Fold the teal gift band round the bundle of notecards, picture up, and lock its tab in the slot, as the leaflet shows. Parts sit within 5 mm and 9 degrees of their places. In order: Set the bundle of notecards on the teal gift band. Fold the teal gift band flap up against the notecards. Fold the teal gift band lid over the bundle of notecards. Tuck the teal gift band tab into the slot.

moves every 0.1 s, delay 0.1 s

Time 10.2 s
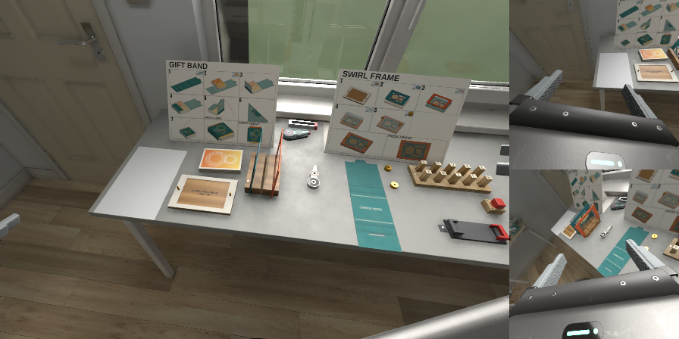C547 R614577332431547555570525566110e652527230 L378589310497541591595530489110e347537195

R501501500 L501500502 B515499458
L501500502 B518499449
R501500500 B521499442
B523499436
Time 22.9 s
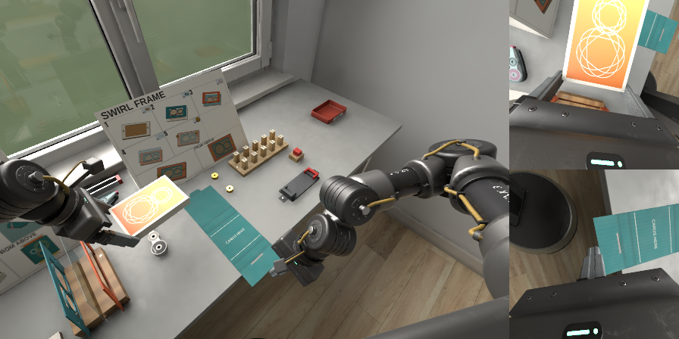C547 R513655306455589498435469569000e601584333 L430619319525593527573500432104e358549275

L548534504501502499500
L549534504500502499500
L548534503500502499500
L548534503
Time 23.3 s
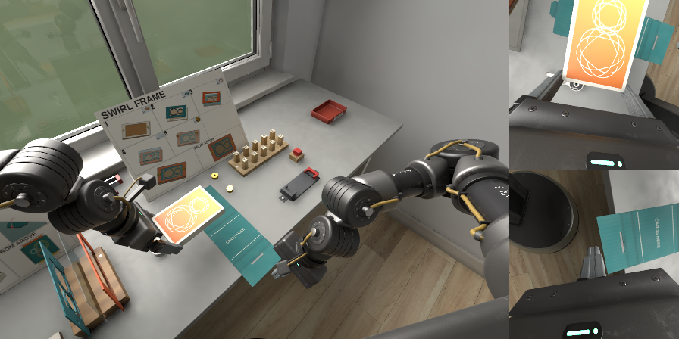C547 R514655306456590498434469569000e602584333 L449633321526593527571500430104e373559291

L546533504501502499500e543526525
L542530503e540524519
R500500500 L534525503e532522512
L523520501e522519505
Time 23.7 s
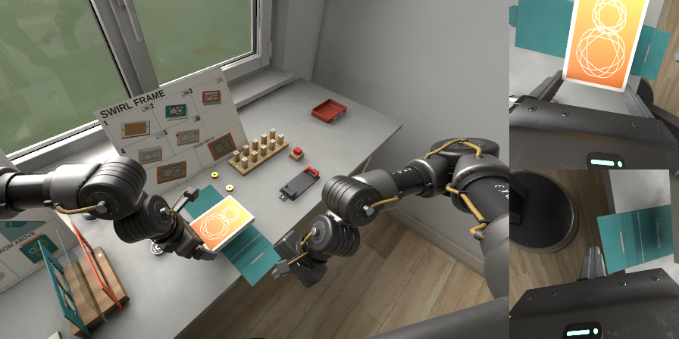C547 R514654305456590498434469569000e601583333 L468645323527593526570500428104e389569302

L511518500e511516500
L503515499500501500500e503514497
L500509500
L500503500
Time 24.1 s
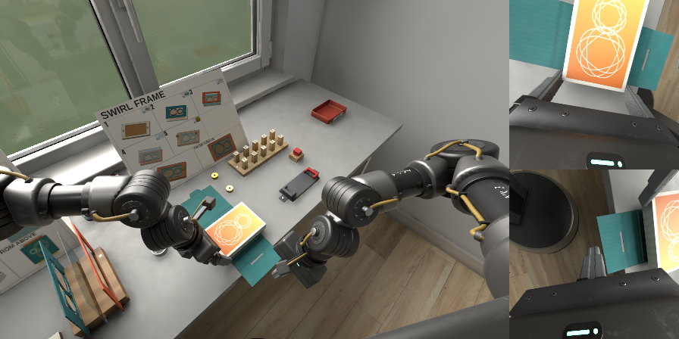C547 R514655306456590498434469569000e602584333 L474654323527593526569500428104e395576304

hold
L500500500
hold
hold
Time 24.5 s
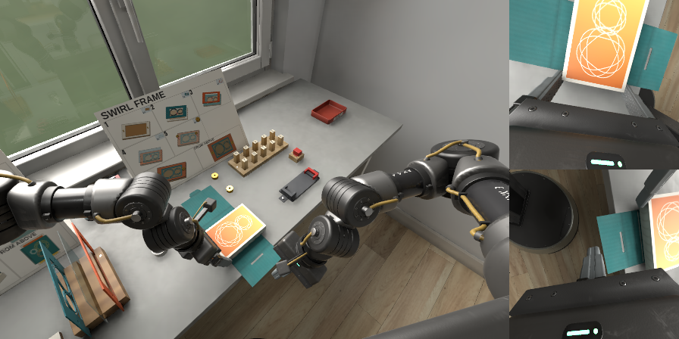C547 R514655306456590498434469569000e601584333 L474655323527593526569500428104e395577303

R498510501501500501500 L500501498
R495519502502500502500 L500503497
R494518504502500502500 L500505497
R493509506 L500505499
